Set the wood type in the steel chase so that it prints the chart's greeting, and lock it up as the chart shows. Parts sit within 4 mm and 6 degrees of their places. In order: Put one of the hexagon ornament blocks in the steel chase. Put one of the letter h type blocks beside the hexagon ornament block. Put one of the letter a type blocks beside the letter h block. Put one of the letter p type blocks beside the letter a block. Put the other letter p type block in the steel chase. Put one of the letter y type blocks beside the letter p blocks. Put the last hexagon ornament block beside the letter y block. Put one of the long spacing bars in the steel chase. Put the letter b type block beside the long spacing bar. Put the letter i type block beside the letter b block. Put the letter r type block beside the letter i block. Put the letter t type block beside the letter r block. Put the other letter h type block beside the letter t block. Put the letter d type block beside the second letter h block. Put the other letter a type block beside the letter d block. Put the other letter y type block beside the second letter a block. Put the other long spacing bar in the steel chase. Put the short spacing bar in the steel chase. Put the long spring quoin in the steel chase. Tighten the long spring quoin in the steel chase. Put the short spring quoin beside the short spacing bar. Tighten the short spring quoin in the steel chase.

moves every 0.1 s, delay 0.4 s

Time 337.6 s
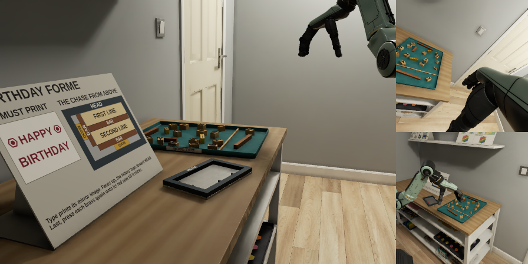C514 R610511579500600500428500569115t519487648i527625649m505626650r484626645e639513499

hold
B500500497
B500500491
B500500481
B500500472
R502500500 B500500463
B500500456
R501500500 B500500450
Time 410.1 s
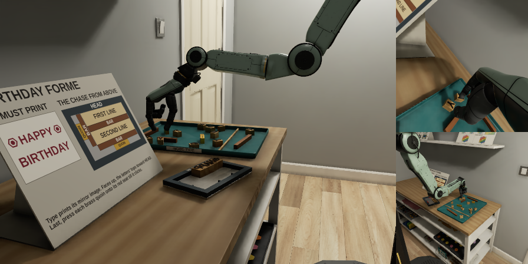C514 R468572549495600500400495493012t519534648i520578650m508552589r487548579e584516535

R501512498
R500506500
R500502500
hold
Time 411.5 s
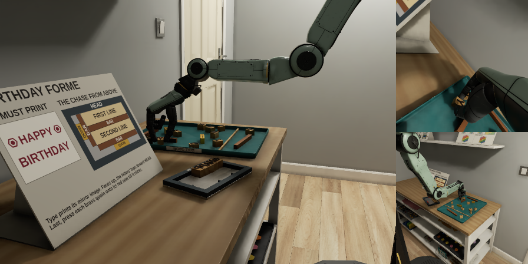C514 R468581547495600500400495493007t519537649i521573651m508552589r487548579e584516534

R500489500t501511497i501490497m500500496r500500496
R501482499m500500496r500500497
R503477498499499499500m500500496r500500497
R508478491500497498500m500500496r500501497
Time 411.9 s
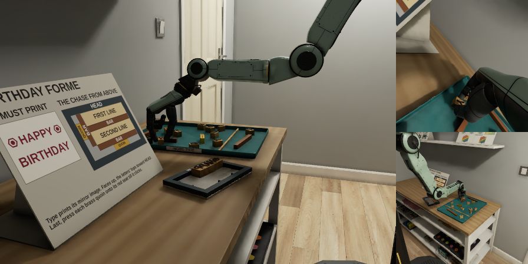C514 R468581547495600500400495493006t520537649i522571650m508553587r487549577e584516534

R515486481500495497500
R522493471500493495500m500500496r500501497
R527496462501490493500
R527497456501488493500m500500497r500501497
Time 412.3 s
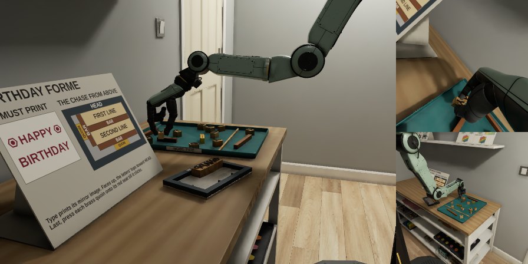C514 R469573546495600500400495492005t519538648i521572650m508553582r487549573e585516534

R524499453501488493500m500501498
R520500452502487492500
R517501450502486491500m500501499r500501499
R513501449502486492500
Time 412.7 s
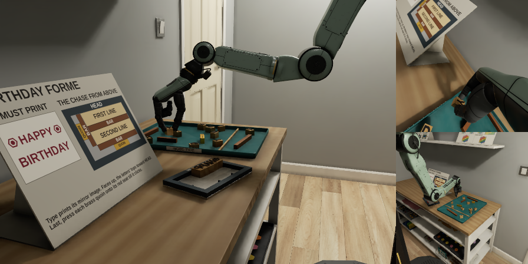C514 R480569531503600501402503479005t519538648i521572650m508553578r487550569e592519529

R511502447503486492500
R509503447504485492500
R507503448504485492500
R506503449504485492500
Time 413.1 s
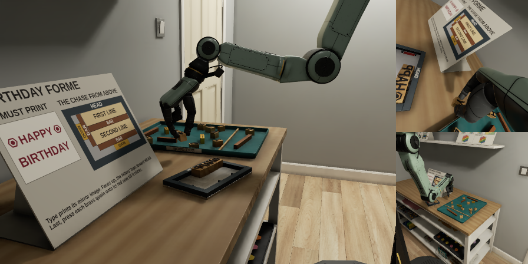C514 R488568513512599505408513463006t519538648i521572650m508554576r487551568e592519525

R505503450505484492500
R504503453506485493500
R503502457505486494500
R502501466504488495500
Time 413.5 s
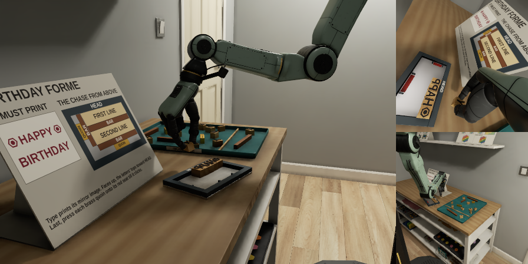C514 R492570490521596516421527445006t519538648i521572650m508554576r487551567e585516517

R501501478503492497500
R500501488501496499500
R500500496500498500500
hold
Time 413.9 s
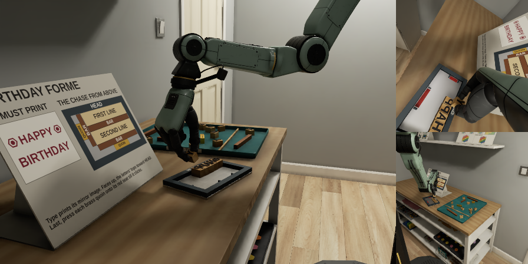C514 R494571470527591530439540432006t519538648i521572650m508554576r487551567e574509505

R500499500
hold
R500502500
R499505501500502500500
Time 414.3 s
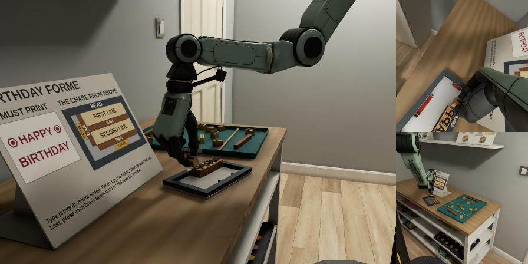C514 R494571463527589536447545428006t519538648i521572650m508554576r487551567e570505501

R499508501
R499512501500502500500
R500515501
R500514500
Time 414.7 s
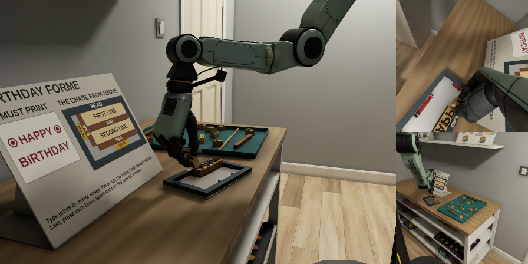C514 R494572463527590535446544428006t519538648i521572650m508554576r487551567e571506501

R500510501
R502505502
R503502503
R502500504
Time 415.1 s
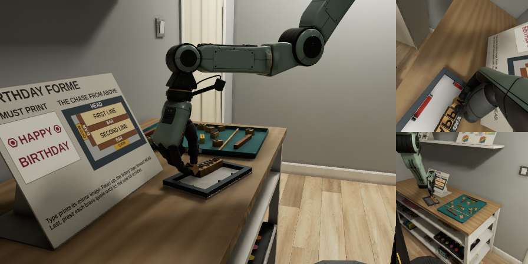C514 R494578464528589535445545430006t519538648i521572650m508554576r487551567e570505501

hold
R500501500
R500501498t502510497
R499501498
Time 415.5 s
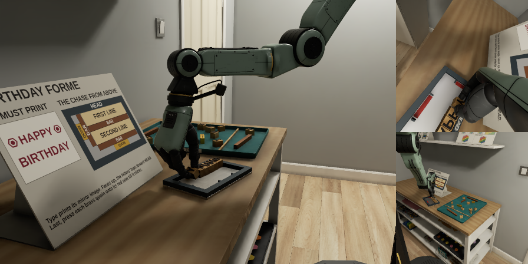C514 R495580465528590535444545430006t519538648i521572650m508554576r487551567e571506501

hold
hold
hold
Rt501506499i500496499
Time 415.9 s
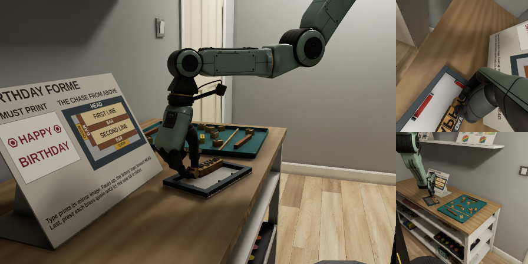C514 R495580464528589535445545430007t519537648i521571650m508554576r487551567e571506501

Rt499500500i500500501
Rt500499500i500501500
hold
Rt500499500i500501499
R500500500t500499500
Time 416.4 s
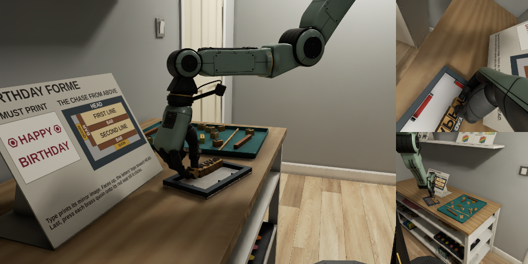C514 R495580464528589535445545430007t520537648i521571650m508554576r487551567e570505501

Rt500497500i499502500
hold
Ri500501500
hold
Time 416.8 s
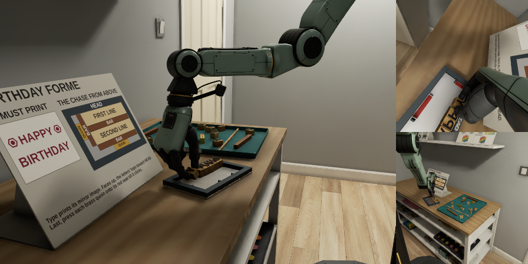C514 R495580464528589535445545430009t519535648i521573650m508554576r487551567e570506501

R500496500t500501500
R500489500
R501482502500501501500i499503500m500500502r500498505
R502478506500502501500t500501500m500499508r500497507
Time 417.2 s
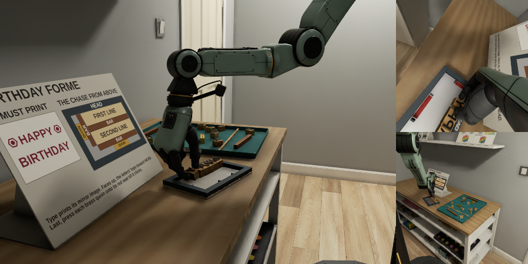C514 R495580464528590535444545430013t519532648i521575650m508554576r487551567e570506501

R502481515499505500500t500501500m500499506r500497508
R503489528497510501500i500501500m500499509r500499507
R505497540497514502500m500500506r500500505
R506499547497517503500m500500506
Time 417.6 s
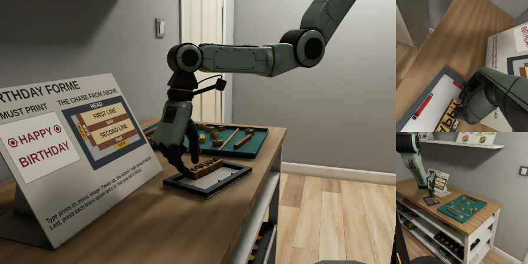C514 R495575465527590534444544430012t519533648i521575650m508554576r487551568e572506502

R507498549497518504500r500500502
R508499549497518504500
R508499549498518504500
R507500549499517504500
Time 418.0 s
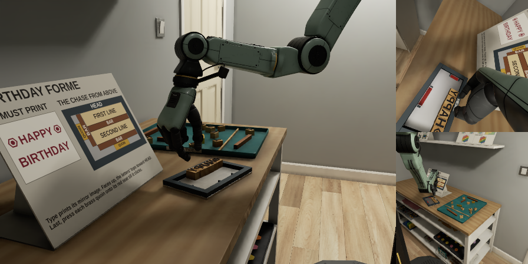C514 R496570476529592527433540437012t519534649i521578650m508552586r487548578e578512509

R507500549499517504500
R508500548499518504500
R508500548499518505500
R508500548500518505500
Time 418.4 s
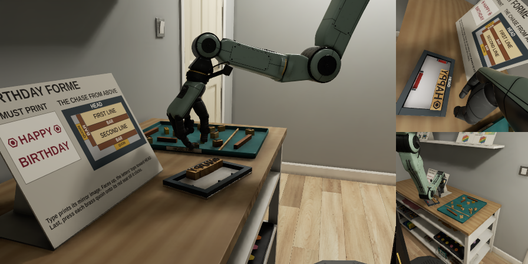C514 R500569499528595513414531459012t519534649i521578650m508553589r487548580e593520521

R508501548500517505500
R508501548500517505500
R508502548501518505500
R508502547502518505500
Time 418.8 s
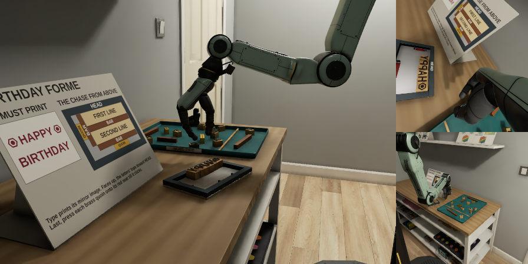C514 R503569520523597503404523484012t519534649i521578650m508553589r487548580e604523526

R508502547502518505500
R508502547502518505500
R508502547502517505500
R508503546503517505500
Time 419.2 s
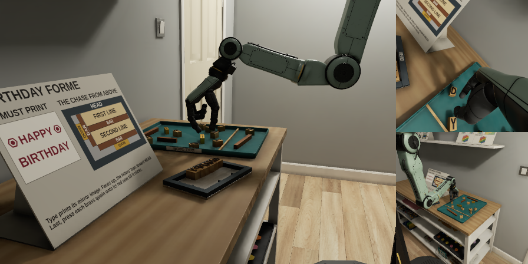C514 R507570542515599497402515511012t519534649i521578650m508553589r487548580e612524528

R508503546504518505500
R508503547504518504500
R507503545504517504500
R507503543504517504500
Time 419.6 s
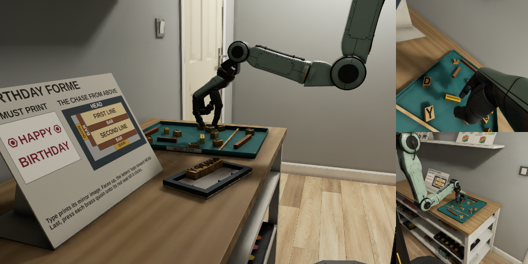C514 R510570560507600495406509534012t519534649i521578650m508553589r487548580e615525528

R506503536503514503500
R503502525503510502500
R501501514503506501500
R500500505
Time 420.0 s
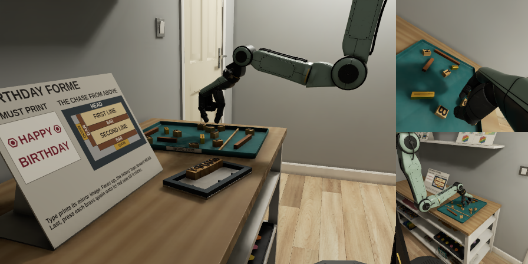C514 R514572583499600499420500561012t519534649i521578650m508553589r487548580e617525529

hold
hold
R497503498t500496500i499504500
R495507496t500495500i499505500
